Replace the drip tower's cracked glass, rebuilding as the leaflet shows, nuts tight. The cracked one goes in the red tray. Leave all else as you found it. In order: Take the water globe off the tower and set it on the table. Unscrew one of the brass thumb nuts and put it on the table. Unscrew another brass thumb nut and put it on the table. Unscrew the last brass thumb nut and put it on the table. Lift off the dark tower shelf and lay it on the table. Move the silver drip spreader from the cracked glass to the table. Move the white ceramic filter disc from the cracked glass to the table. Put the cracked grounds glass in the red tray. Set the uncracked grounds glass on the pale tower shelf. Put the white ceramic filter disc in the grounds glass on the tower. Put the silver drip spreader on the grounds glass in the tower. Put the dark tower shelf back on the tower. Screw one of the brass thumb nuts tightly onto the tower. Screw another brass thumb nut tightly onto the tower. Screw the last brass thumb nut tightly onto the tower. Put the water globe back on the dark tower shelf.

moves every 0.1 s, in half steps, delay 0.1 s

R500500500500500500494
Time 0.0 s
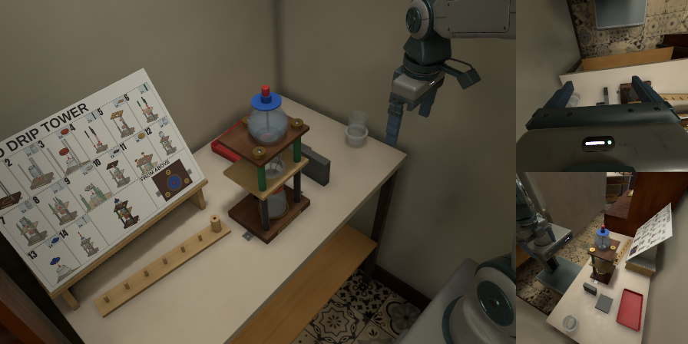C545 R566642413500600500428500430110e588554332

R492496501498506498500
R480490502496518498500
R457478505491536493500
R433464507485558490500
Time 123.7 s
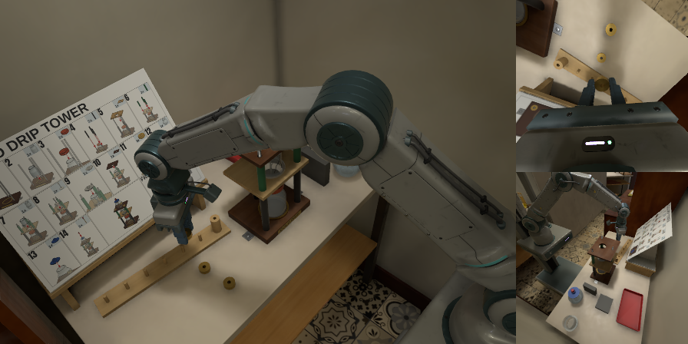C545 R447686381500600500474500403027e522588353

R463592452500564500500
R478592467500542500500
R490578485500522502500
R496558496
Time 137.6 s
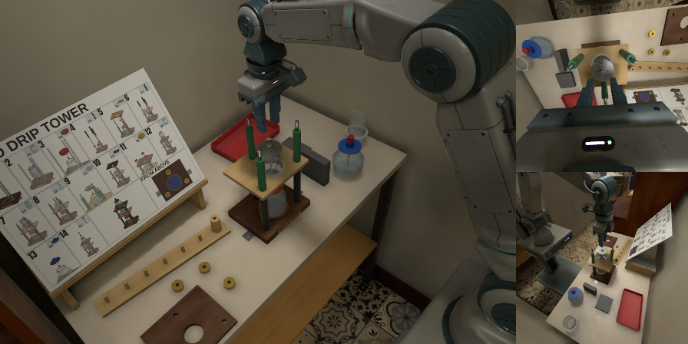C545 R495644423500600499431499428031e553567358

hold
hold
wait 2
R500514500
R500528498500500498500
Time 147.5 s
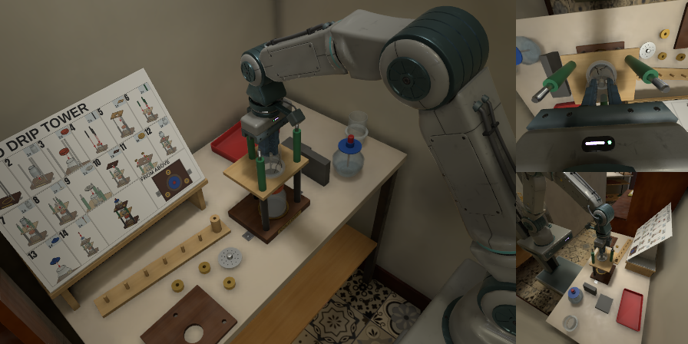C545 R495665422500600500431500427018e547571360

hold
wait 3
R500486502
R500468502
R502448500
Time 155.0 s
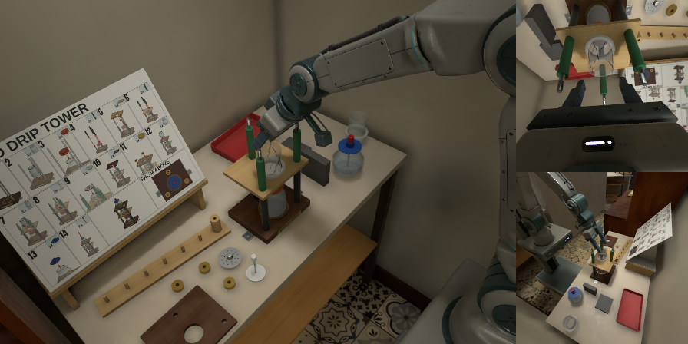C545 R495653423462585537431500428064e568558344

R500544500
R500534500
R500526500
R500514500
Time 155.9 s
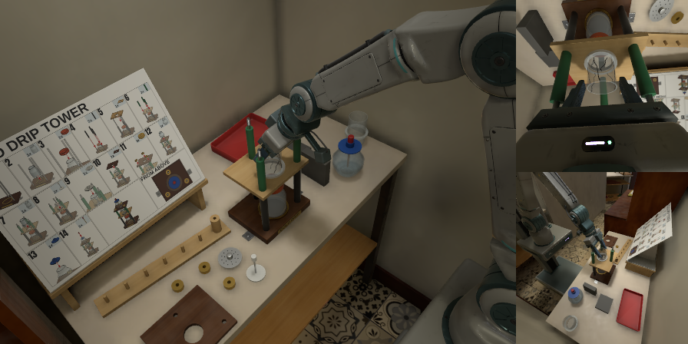C545 R495662423462585537431500427060e565560348

hold
R502500500500500500496
hold
R500500500500500500496
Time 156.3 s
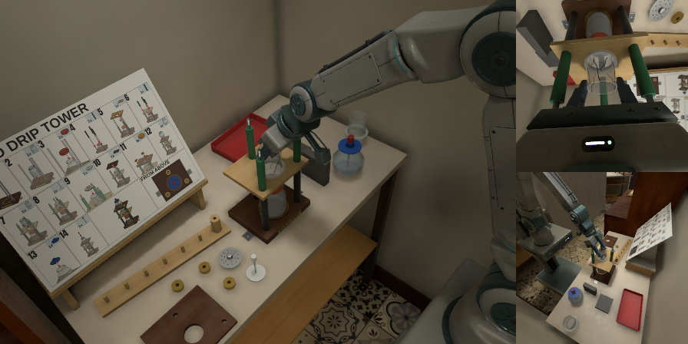C545 R495662423462585537431500427054e565560348

hold
hold
hold
R500486500
R500470500
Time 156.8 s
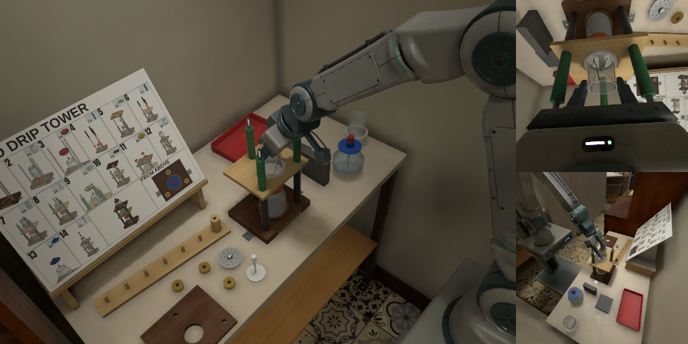C545 R495662423462585537431500427054e565560348

R500452500
R500440500
R500424500
R502410500
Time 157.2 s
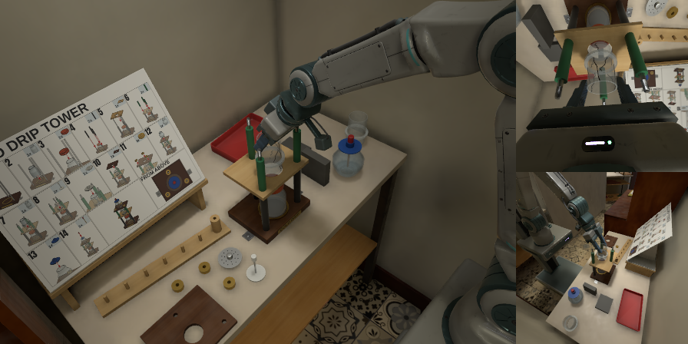C545 R494652423462585537431500427054e568558345

R502396500
R502388502
R505386507
R510398515500498500500
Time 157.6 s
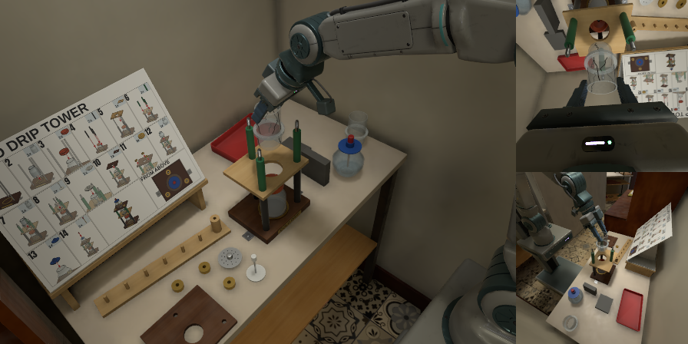C545 R495634423462585537431500427054e574556339

R522434535500496500500
R528478553500494500500
R514524572500490500500
R491556583500488502500
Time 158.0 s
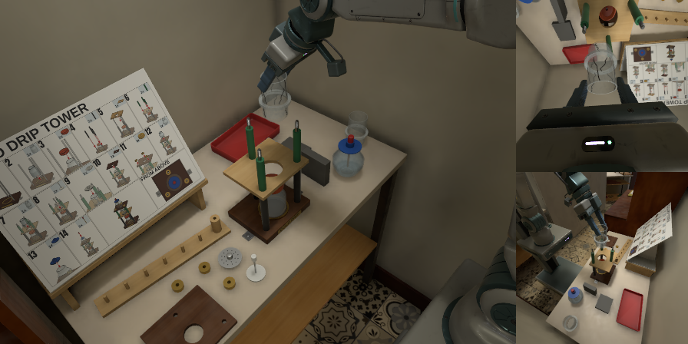C545 R499620431461585535434500425054e576556340

R472574587500488502500e437530575
R466578585500488500500e437538577
R463576578502488500500
R461578578502488500500
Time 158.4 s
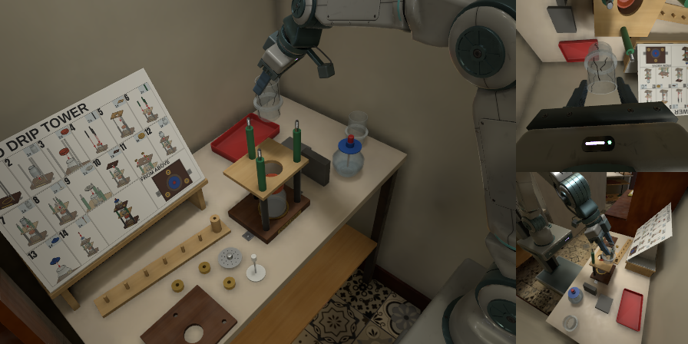C545 R494635448458585531441500419054e564562354

R461578580500490502500
R459578578500490502500
R461578578502490502500
R461578578502488500500
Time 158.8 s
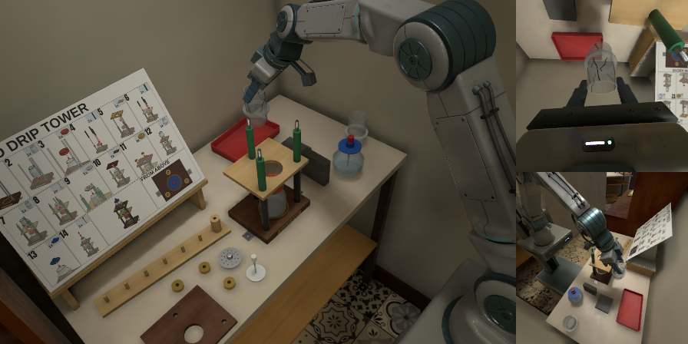C545 R486651464455585528447500415054e555573372

R461578580500488500500
R461578580500490500500
R463574576502490502500
R466568569502490502500
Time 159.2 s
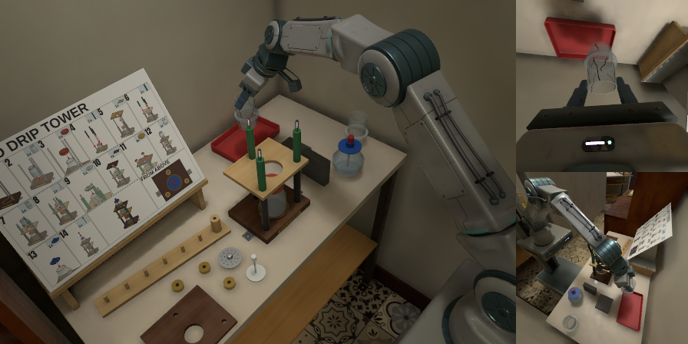C545 R479665478454585524454500411054e548592389

R474552551
R482532532500496500500
R490512515
hold
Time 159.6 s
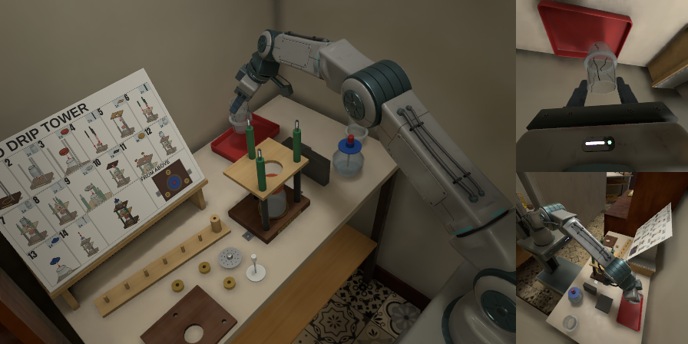C545 R473677489452585522459500409054e544611400

hold
hold
hold
R500512500
R500526500
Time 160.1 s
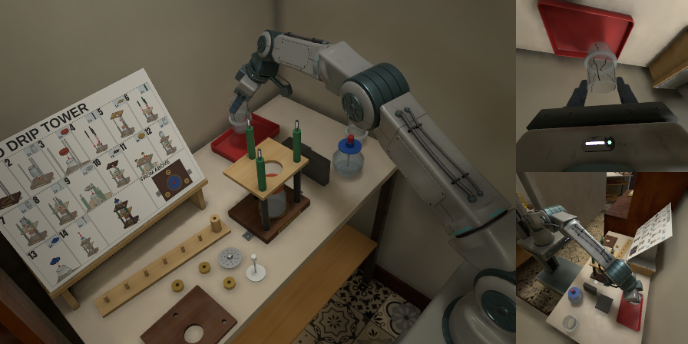C545 R473677490452585522459500409054e544613401

R500550502
R500564502
R500560500
R500544500
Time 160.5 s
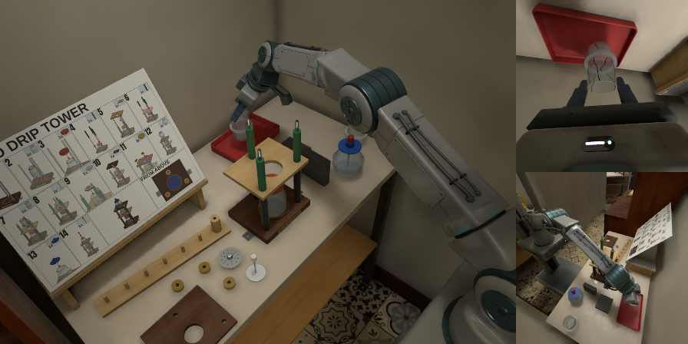C545 R473686490452585522459500409054e543616402

R500526500
R500518500
hold
hold
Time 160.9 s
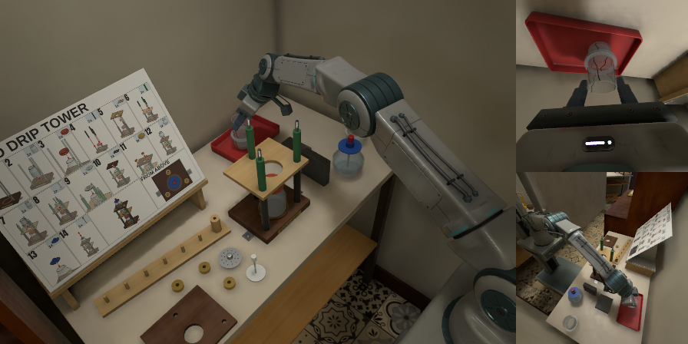C545 R473693490452585522459500409054e543619403

R500500500
hold
R500500500502500500511
hold
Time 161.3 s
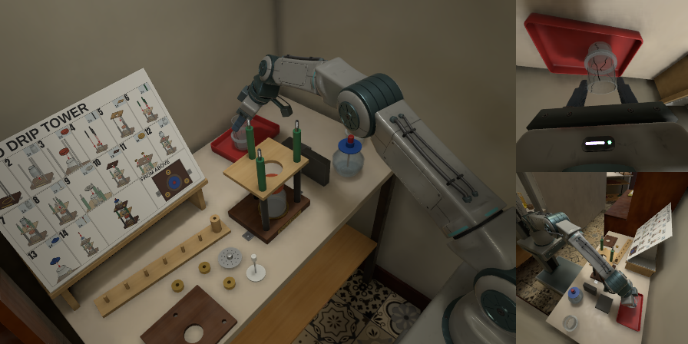C545 R473694490452585522459500409057e543619403

hold
hold
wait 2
R500486500
R502470500
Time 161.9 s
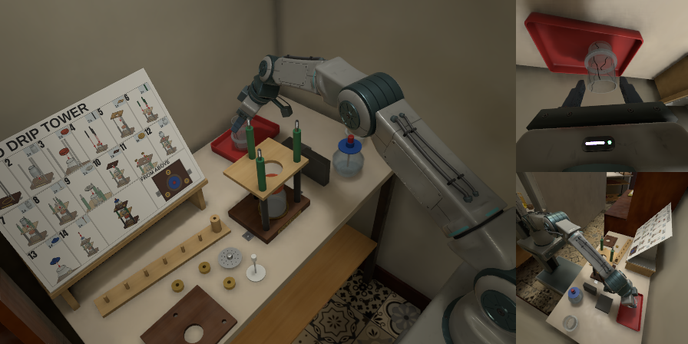C545 R473693490452585522459501409065e543618403

R506448499498502500500
R516436500498508500500
R546448501496524496500
R580472501495540491500
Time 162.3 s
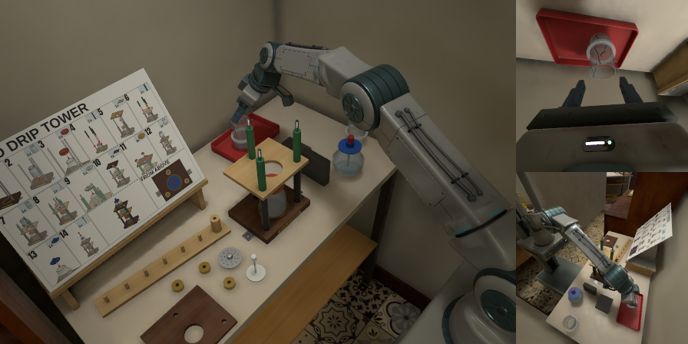C545 R475683490453585524455500411065e544614402

R607492500491552489500
R619498501489558487506e494446461
R621500499487560489500
R619500499487560490500
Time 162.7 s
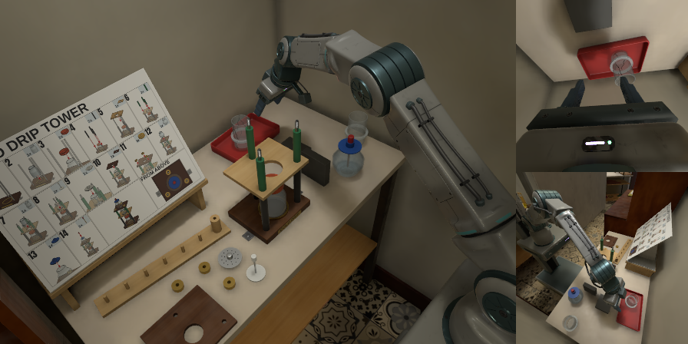C545 R497681491470590533426500433071e545600395

R621500499487560490500
R619500497485560492500
R617500495485560494500
R619500497485560494500
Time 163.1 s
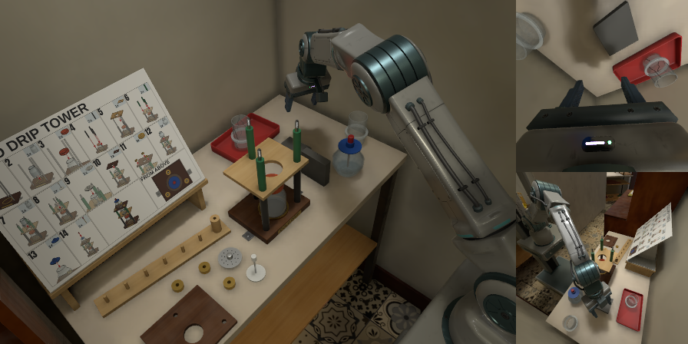C545 R521680490489594533405499470071e545595390

R617500495482560496500
R615500495482558498500
R611498494486556500500
R599498495488550503500
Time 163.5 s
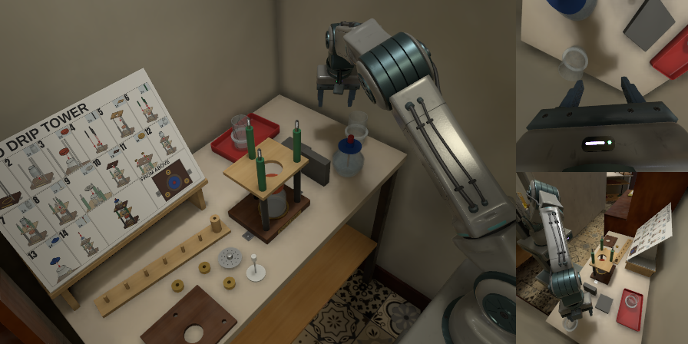C545 R545680490503597524401500511071e547595392

R571500496490538503500
R547500497492524501500
R520500498496512500500
hold
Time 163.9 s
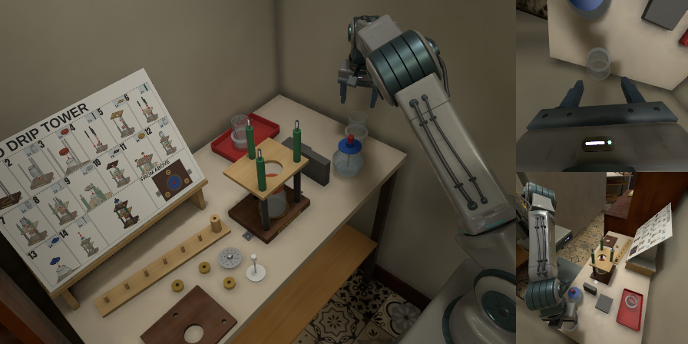C545 R559680489506598516406500535071e552596395

hold
R500500500
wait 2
R500508500
R500520498
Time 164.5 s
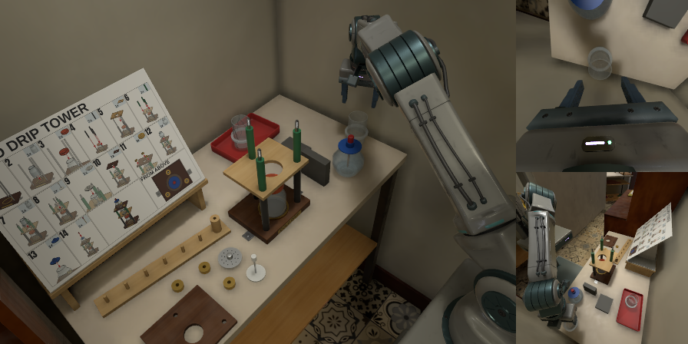C545 R559680489506598516407500536071e552596395

R502538496e489514505
R502548496
R502550496
R502544498
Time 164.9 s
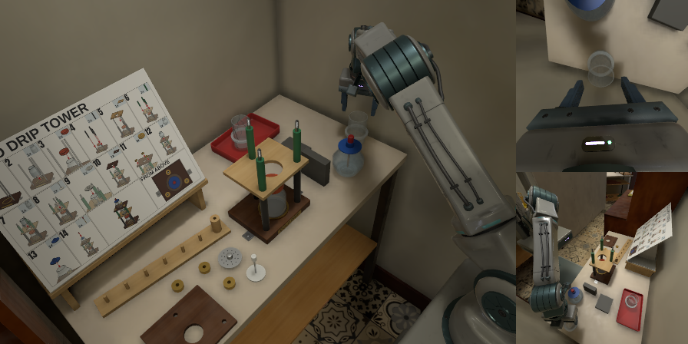C545 R559688488506598516406500535071e550598396

R502534500
R500526500
hold
R500504500
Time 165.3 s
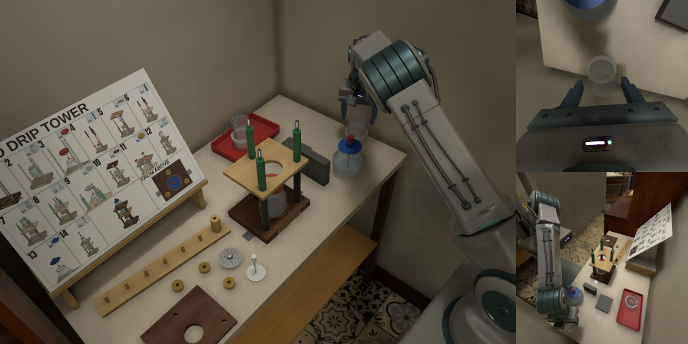C545 R560694488506598516406500535071e550601398

hold
hold
R500500500500500500495
hold
R500500500500500500495
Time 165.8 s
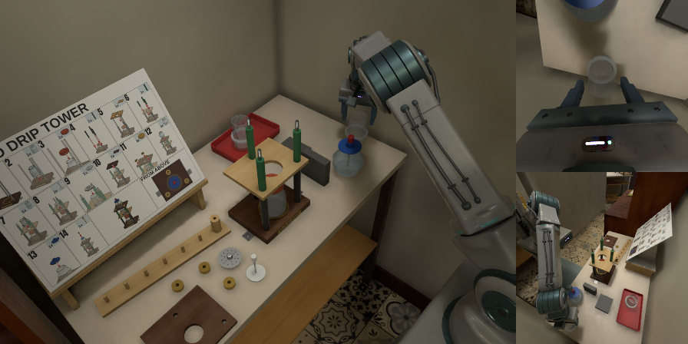C545 R560695488506598516406500535066e550601398

hold
R500500500500500500495
hold
R500500500500500500495
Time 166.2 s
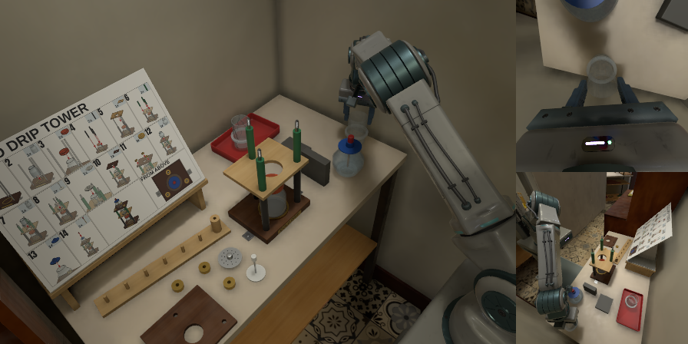C545 R560695488506598516406500535056e550602398

hold
R500500500500500500495
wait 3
R500486500
R498468498
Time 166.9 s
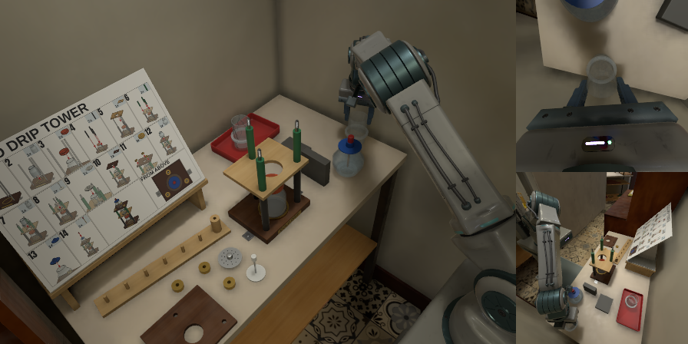C545 R560695488507598516406500535053e550602398

R493436493500496500500
R486414484500492500500
R471402471500482500500
R459404457500474500500
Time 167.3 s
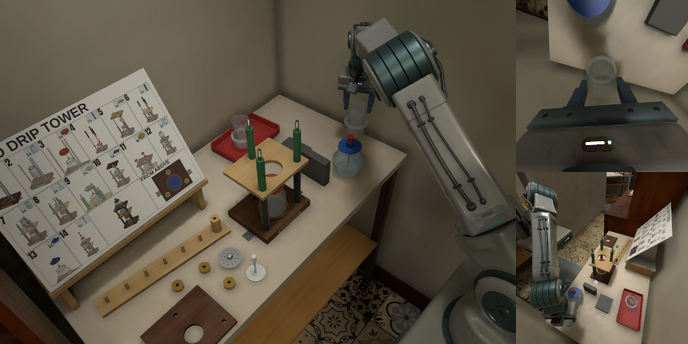C545 R558684487506598517406500533053e550596394

R449406452500468500500
R449408450500468500500
R451408450500468500500
R449408448500468500500e505452440
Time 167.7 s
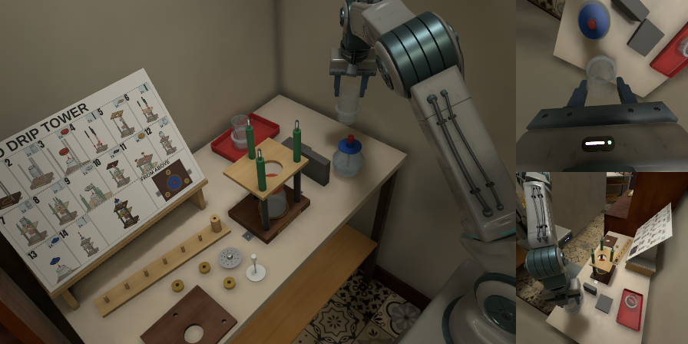C545 R548662477502598518401500511053e551583383

R449408448500468500500e506458442
R449408448500468500500e510462447
R449408448500468500500
R447408448500468500500
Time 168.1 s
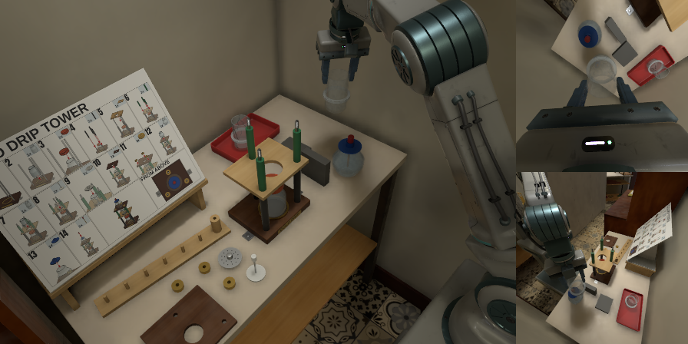C545 R537643466498598518401500488053e553574371

R444414445498466500500
R440422441498466500500
R435434434500466500500
R428446426500466502500
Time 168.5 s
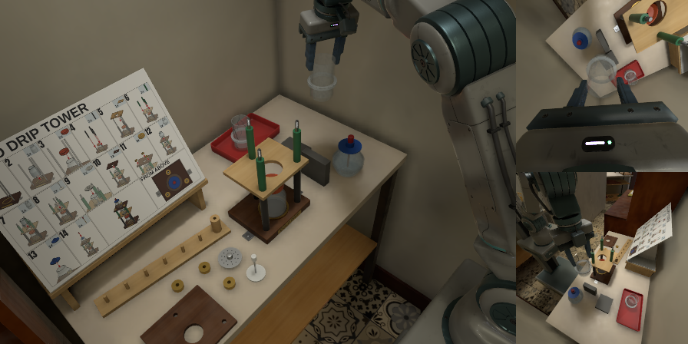C545 R526626454494598516406500465053e556568362

R424462421500464500500
R421476419500466500500
R419488418500466500500
R419498418500468500500
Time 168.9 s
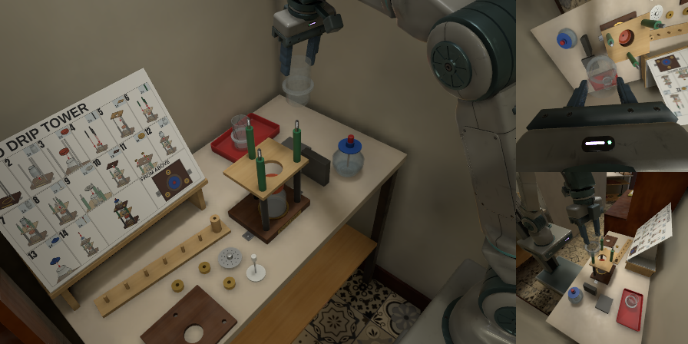C545 R512619440491598515416501446053e558564353

R428518426498472500500
R439540437498476500500
R460572461500484502500
R484598484
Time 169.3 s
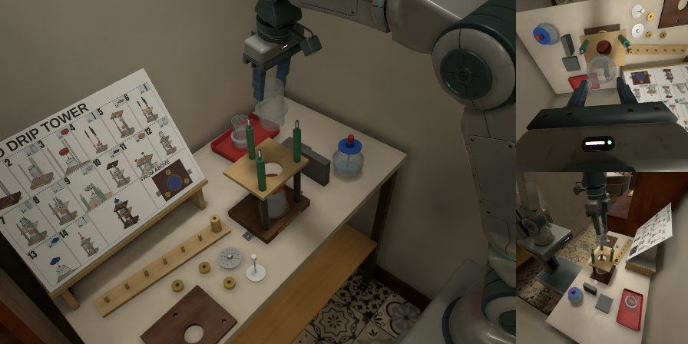C545 R496624424488599512430500428053e558562347

R496608496e480506502
R500602500
R500576500
R502548500
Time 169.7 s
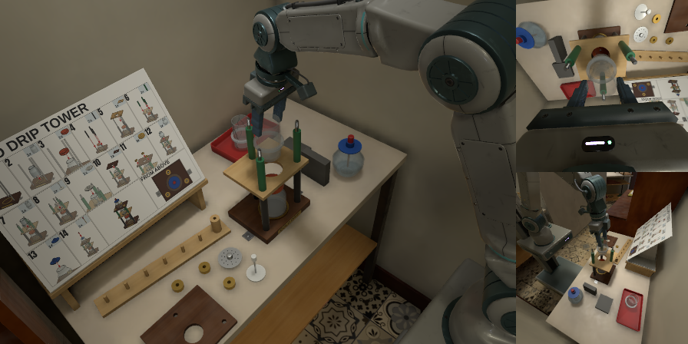C545 R495645422487598512431500428053e554563347

R502520500
R500506500
hold
hold
hold
